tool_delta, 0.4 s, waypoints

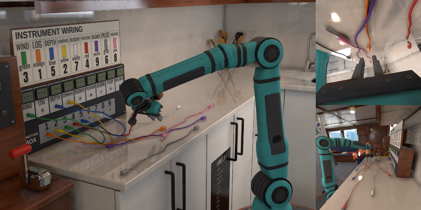R -15 471 1611, 38 64 67, -87 0 50, 23. Camera 541, -1 25 97, 100 2 0

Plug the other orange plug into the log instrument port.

R504506565513500509500
